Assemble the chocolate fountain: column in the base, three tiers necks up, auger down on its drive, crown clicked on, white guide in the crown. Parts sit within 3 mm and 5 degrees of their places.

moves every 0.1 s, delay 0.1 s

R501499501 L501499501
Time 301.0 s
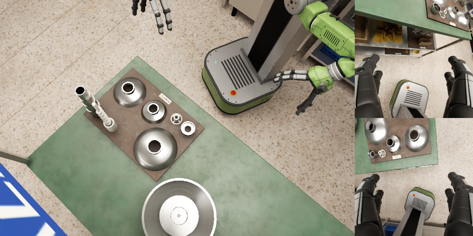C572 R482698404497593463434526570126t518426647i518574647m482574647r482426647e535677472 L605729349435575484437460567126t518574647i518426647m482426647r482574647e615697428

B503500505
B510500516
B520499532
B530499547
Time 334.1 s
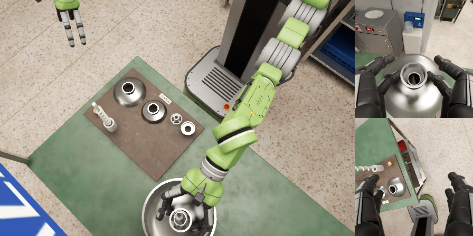C572 R415698393488593465454526585126t518426647i518574647m482574647r482426647e484676446 L506675243455554429415500553074t519546647i518455647m482468647r482533647e573668349

hold
L501507502
L501514502
L501520502
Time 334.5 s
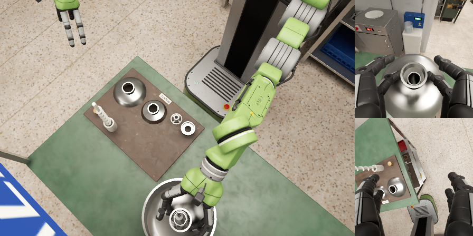C572 R415698394488593465454526585126t518426647i518574647m482574647r482426647e484676446 L506676243455554429415500553074t519546647i518455647m482468647r482533647e573669349

L501521502
L501526502
L501529502
L501530502
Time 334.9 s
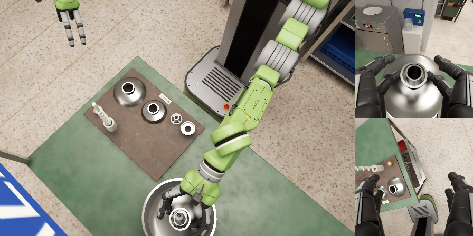C572 R415698393488593465454526585126t518426647i518574647m482574647r482426647e484676446 L506687243455554429415500553074t519546647i518455647m482468647r482533647e574674351

L501525501
L502519502
L502512502
L501508501
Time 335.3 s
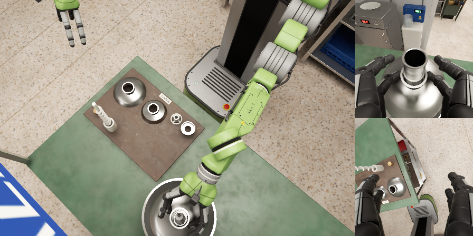C572 R415698393488593465454526585126t518426647i518574647m482574647r482426647e484676446 L506698243455554429415500553074t519546647i518455647m482468647r482533647e575678352

L501506501
L501503502
hold
hold
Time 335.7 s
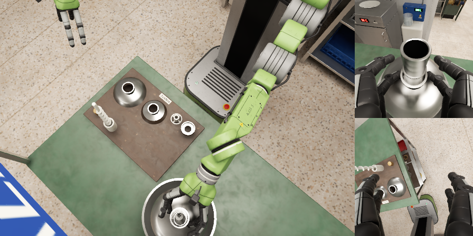C572 R415698394488593465454526585126t518426647i518574647m482574647r482426647e484676446 L506702243455554429415500553074t519546647i518455647m482468647r482533647e575680352

hold
hold
hold
hold
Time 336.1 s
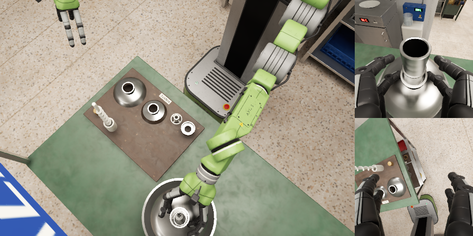C572 R415698394488593465454526585126t518426647i518574647m482574647r482426647e484676446 L506702243455554429415500553074t519546647i518455647m482468647r482533647e575680352

L502497501
hold
hold
L501498502
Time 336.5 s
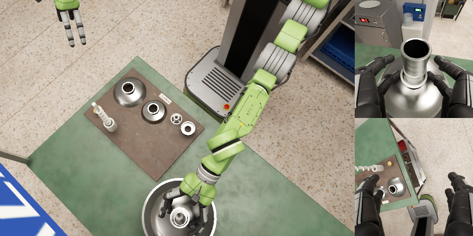C572 R415698393488593465454526585126t518426647i518574647m482574647r482426647e484676446 L506702243455554429415500553074t519546647i518455647m482468647r482533647e575680352

L501499502
L501505502
L501511501
L501515501
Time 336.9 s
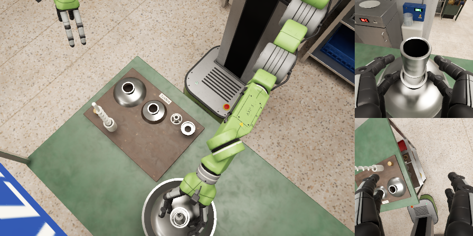C572 R415698394488593465454526585126t518426647i518574647m482574647r482426647e484676446 L506703243455554429415500553074t519546647i518455647m482468647r482533647e575680353

L501515501
L501514502
L501511502
L501507502
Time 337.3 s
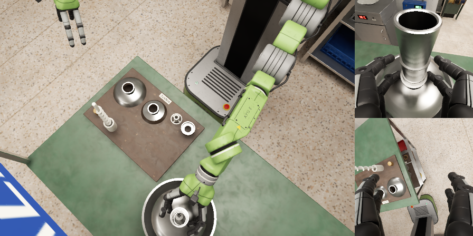C572 R415698393488593465454526585126t518426647i518574647m482574647r482426647e484676446 L506710243455554429415500553074t519546647i518455647m482468647r482533647e576682353

L502505502
L502503501
L501500501
hold
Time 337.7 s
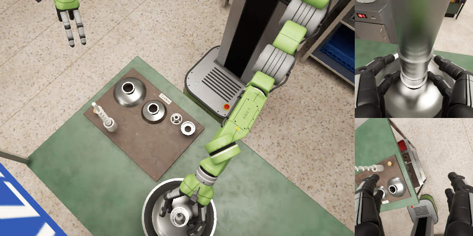C572 R415698394488593465454526585126t518426647i518574647m482574647r482426647e484676446 L506713243455554429415500553074t519546647i518455647m482468647r482533647e576683353

hold
Lm500490500r500509500
Lm500486500r500514500
Lm500485500r500515500
Lr500508500
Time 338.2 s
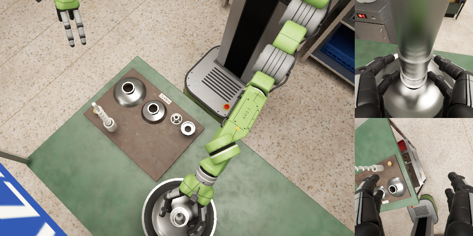C572 R415698394488593465454526585126t518426647i518574647m482574647r482426647e484676446 L506713243455554429415500553074t519546647i518455647m482462647r482539647e576683353

Lm500499500r500500499
Lm500503500r500496500
Lm500504500
Lr500498500
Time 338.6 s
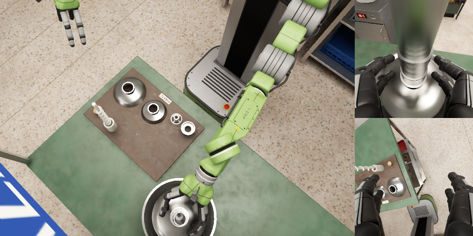C572 R415698394488593465454526585126t518426647i518574647m482574647r482426647e483676446 L506713243455554429415500553074t519546647i518455647m482454647r482545647e576683353

hold
hold
L506494509500501500500t500498500i500502500m500503500r500498500
L512489520t500494500i500508499m500508499r500492499
L518484532501502500500t500498500i500502500m500502500r500498500
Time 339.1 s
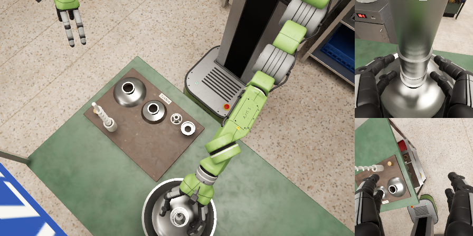C572 R415698393488593465454526585126t518426647i518574647m482574647r482426647e483676446 L506712244455554429416500554074t519545647i518455647m482457647r482542647e576684354

L519481541501504499500i500499500m500497500r500503500
L518482548501504499500
L514486551501504499500
L508493553501506498500
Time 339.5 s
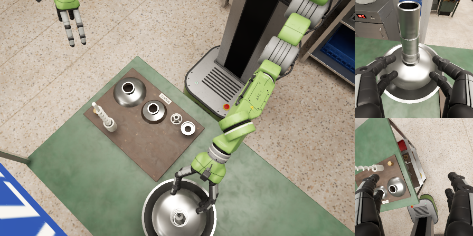C572 R415698394488593465454526585126t518426647i518574647m482574647r482426647e483676446 L514705260452555432418500557069t519543647i518458647m482458647r482542646e584690367

L503499553502508498500
L496506553503511497500
L491510552503513497500
L487514551503512497500
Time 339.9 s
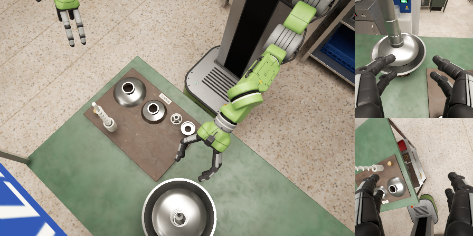C572 R415698394488593465454526585126t518426647i518574647m482574647r482426647e483676445 L515704283447558438425501566070t519543646i518457647m482457647r482543646e591695381

L484516550503510497500
L481518549502510497500
L479518547502510498500
L476518546503510498500
